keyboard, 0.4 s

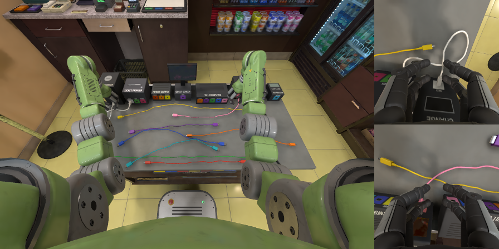R 284 596 540, 0 100 3, -98 1 -19, 24, tips 18 -20 146, 18 20 147, -18 20 147, -18 -20 147. L -432 596 497, -1 100 0, -99 0 -16, 25, tips 18 21 146, 18 -21 147, -18 -21 147, -18 21 147. Base. Head 0 58. Camera 668, 0 85 53, 100 0 0

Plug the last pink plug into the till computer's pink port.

R> a68 r6 s15 k1 q16 L> d27 r4 s24 q16
